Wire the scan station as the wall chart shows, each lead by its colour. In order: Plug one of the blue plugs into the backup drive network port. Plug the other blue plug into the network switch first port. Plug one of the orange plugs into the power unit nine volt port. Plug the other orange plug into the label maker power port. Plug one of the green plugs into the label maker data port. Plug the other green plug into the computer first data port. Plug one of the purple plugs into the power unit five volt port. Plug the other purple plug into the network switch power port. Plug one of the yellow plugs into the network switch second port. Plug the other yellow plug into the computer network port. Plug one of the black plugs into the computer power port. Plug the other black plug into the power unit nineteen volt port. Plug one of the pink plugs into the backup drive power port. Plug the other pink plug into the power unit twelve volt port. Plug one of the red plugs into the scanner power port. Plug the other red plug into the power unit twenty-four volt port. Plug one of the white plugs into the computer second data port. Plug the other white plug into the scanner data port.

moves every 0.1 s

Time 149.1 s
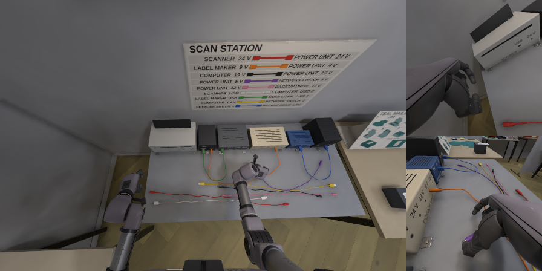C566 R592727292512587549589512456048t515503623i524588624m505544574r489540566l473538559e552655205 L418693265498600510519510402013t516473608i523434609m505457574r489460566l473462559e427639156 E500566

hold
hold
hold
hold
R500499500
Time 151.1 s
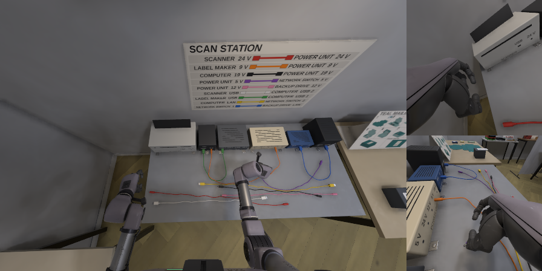C566 R592716292512587549589512456012t515527608i522564610m505544574r489540566l473538559e551655201 L418693265498600510519510402013t516473608i523434609m505457574r489460566l473462559e427639156 E500566

R500500500499495500500t500500501i500501500
R500500501497489501500t500501500i500499500
R501500500495483501500i500501500
R501499501493478500500
R501500500492474500500i500501500
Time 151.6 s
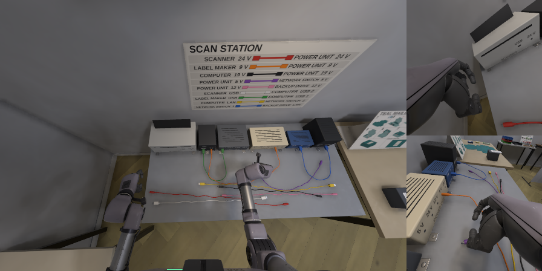C566 R592716292501590544597511476010t516528608i522563609m505544574r489540566l473538559e554655198 L418693265498600510519510402013t516473608i523434609m505457574r489460566l473462559e427639156 E500566

R501499500492472499500
R501499500491471498500
R500500501491470498500
R500500502492471497500
R500499501492470496500
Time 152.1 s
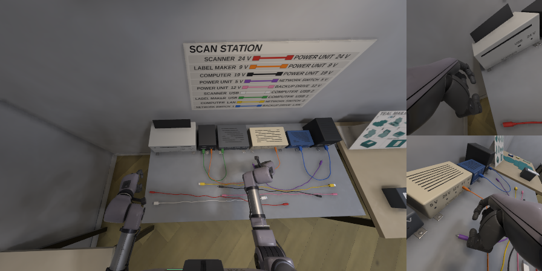C566 R592716292486596526597507525010t516529608i522564609m505544574r489540566l473538559e561654193 L418693265498600510519510402013t516473608i523434609m505457574r489460566l473462559e427639156 E500566

R500499500492470495500
R500499501493470494500
R500500502494471493500
R499500501494471493500
R499500501495471492500
